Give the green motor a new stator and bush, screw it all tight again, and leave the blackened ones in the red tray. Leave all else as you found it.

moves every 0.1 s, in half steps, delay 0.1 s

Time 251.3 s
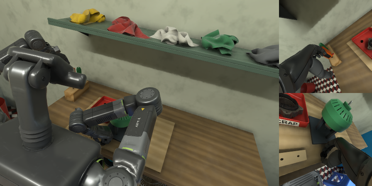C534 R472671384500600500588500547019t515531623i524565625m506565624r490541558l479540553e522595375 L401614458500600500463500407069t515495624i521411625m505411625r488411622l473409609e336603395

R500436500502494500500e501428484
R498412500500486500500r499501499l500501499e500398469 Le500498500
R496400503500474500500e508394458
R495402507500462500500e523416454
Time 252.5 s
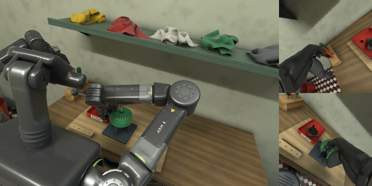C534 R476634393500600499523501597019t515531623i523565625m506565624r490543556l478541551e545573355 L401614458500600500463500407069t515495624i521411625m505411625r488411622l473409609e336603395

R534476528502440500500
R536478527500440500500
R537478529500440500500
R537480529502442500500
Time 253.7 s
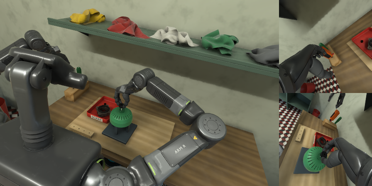C534 R493627408500600500426500567019t515531623i523565625m506565624r490543556l478541551e567594340 L401614458500600500463500407069t515495624i521411625m505411625r488411622l473409609e336603395

hold
R502498498
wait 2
R501500496506498499500
R501500496509498496500
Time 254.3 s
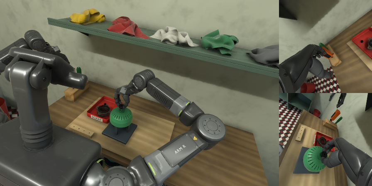C534 R493628408501600501425499567019t515531623i523565625m506565624r490543556l478541551e567595340 L401614458500600500463500407069t515495624i521411625m505411625r488411622l473409609e336603395

R503500493509500496500
R503500495509500496500
R501504496
R502508498
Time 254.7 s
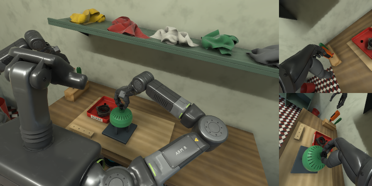C534 R493629408503600507425498566019t515531623i523565625m506565624r490543556l478541551e568595339 L401614458500600500463500407069t515495624i521411625m505411625r488411622l473409609e336603395

R502510498
R502510498
R502512498
R502510498
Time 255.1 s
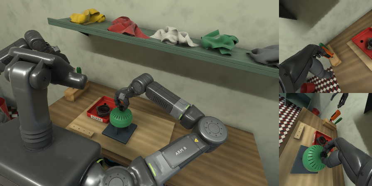C534 R493631408503600507425498566019t515531623i523565625m506565624r490543556l478541551e569596339 L401614458500600500463500407069t515495624i521411625m505411625r488411622l473409609e336603395

hold
R502498498
hold
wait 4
R501498496500506502500
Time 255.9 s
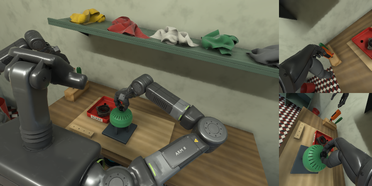C534 R493632408503600507425498566019t515531623i523565625m506565624r490543556l478541551e569597339 L401614458500600500463500407069t515495624i521411625m505411625r488411622l473409609e336603395

R501498496503536504500t501519494i499489497
R501500496503570504500t501518494i499490497m500491497
R502500498503590505500t502516495m500491497e488474511
R502498498504598507500t502515495i498491497
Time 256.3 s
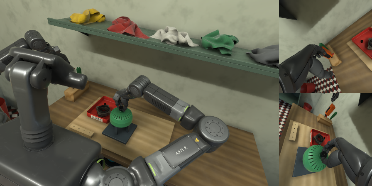C534 R493632408503600507444496582019t514531623i524565625m506566625r490543556l478541551e569594338 L401614458500600500463500407069t515495624i521411625m505411625r488411622l473409609e336603395

R502498500504602509500t503514496m500491496
R502500500504608509500
R502498500504612507500t502516495i498490497e427458572
R502498502504616507500t502518494i498489497m499491497e411450572
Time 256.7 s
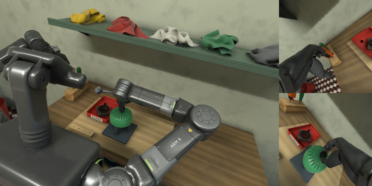C534 R493632408503600507512492599020t515531624i524565625m507566625r490543556l478541551e561588346 L401614458500600500463500407069t515495624i521411625m505411625r488411622l473409609e336603395

R502498502504616507500t502520493m499490496e401422553
R504498499504616507500e386400534
R506498499504618507500i499491497m500491497e388408521
R506498499504618509500t503519494m500492497e393432518
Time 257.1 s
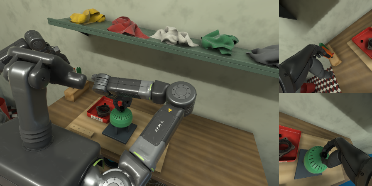C534 R492632408503600507581493558019t514530624i523564625m506565624r490543556l478541551e541573357 L401614458500600500463500407069t515495624i521411625m505411625r488411622l473409609e336603395

R508498498504616509500e403452514
R508498498504616509500t504518495i498493498m500493498e408462511
R508498498504614509500t504517495i499494498m500494498e433486514
R505498497502600508500t504516495i499496498m500496498e449496512
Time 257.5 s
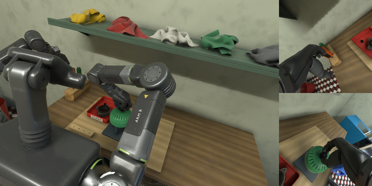C534 R493632409503600508598498478019t514529624i523562624m507564624r490543556l478541551e521561360 L401614458500600500463500407069t515495624i521411625m505411625r488411622l473409609e336603396

R505500497500586508500t504515496i499497499m499496499e426474497
R506498499500568508500t502509498i499498500m500498500e416466491
R504500501493540507500t501502500i500500501m500500501
R504502501488514509500t501500500i501501500m501501500
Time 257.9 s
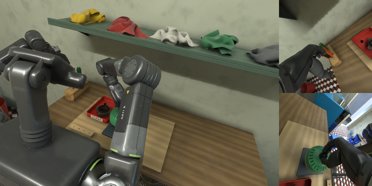C534 R493632409504600506567502426020t513528624i523562624m506564624r490543556l478541551e508557360 L401614458500600500463500407069t515495624i521411625m505411625r488411622l473409609e336603396

Rt501499500i500502500m500502500e509520514
Rt500499500i500503500m500502500
Rt500498500i500503500m500503500
Rm500501500
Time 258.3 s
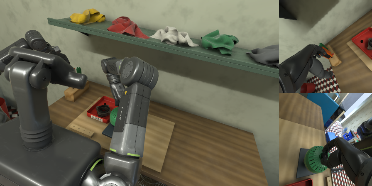C534 R494632409500600500562500421024t513525624i523564625m507566625r490543556l478541551e508560362 L401614458500600500463500407069t515495624i521411625m505411625r488411622l473409609e336603396

hold
Rt501500500i500502500m500501500r500498504l500499502
R502500498l500498505
Rt501500500i500502501m500502501r500498507l500499504
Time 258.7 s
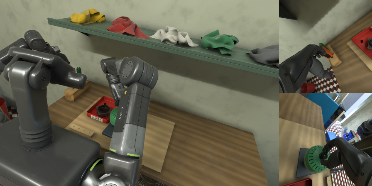C534 R493632409500600500562500421027t513524624i523566625m507567625r490543557l478541552e508560362 L401614458500600500463500407069t515495624i521411625m505411625r488411622l473409609e336603395

Rt501500500i500502501r500500504
Rr500500503l501500502
Rr500500502
Rr500500502l500500502
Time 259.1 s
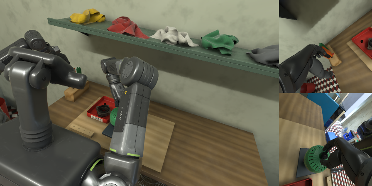C534 R493632409500600500562500422030t515524624i523569626m507569625r490541564l479540557e508560362 L401614458500600500463500407069t515495624i521411625m505411625r488411622l473409609e336603395

R502498498500498500500r500500502l500500502
R501500496500464500500e523506501
R499500496500418500500r500499501e553514501
R500498498500392500500l501499501e568514494
R500496498502386500500
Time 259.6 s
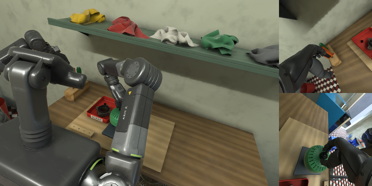C534 R493633409500600500581500441030t515524624i523569626m507569625r490541566l478540559e513561362 L401614458500600500463500407069t515495624i521411625m505411625r488411622l473409609e336603395

R500496498502384500500
R499496496500384500500e565490466
R499498496500386500500
R501498496502386500500
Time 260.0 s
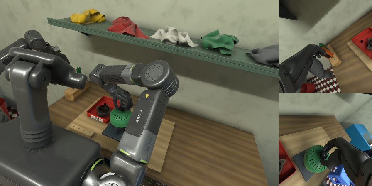C534 R493632409500600500595500530030t515524624i523569626m507569625r490540566l479539560e531559354 L401614458500600500463500407069t515495624i521411625m505411625r488411622l473409609e336603395

R501498496502384500500e591516448
R501498496500386500500
R501498496500386500500e595540444
R503498495500386500500
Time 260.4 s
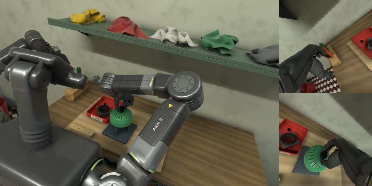C534 R493633408500600500551500586030t515524624i523569626m507569625r490540566l479539560e545563346 L401614458500600500463500407069t515495624i521411625m505411625r488411622l473409609e336603395

R503498495502394500500
R504498497502404502500e558556466
R504498499500412502500t500504500i500495500m500496500
R502498500500414500500t500505500m500495500
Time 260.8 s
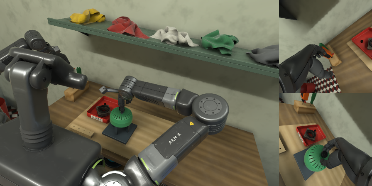C534 R493633408500600500477500597030t515524624i523569626m507569626r490540566l479539560e562574336 L401614458500600500463500407069t515495624i521411625m505411625r488411622l473409609e336603395

R502500500500414500500t500501500i500498500m500499500e530590516
R501500496500450500500t501508498i500495498m500496498r500500499l500501499e519574514
R503500495500518500500t502516495i499492497m499492496r500500497l500500497
R501498496500568500500t502520494i499490497m499490496
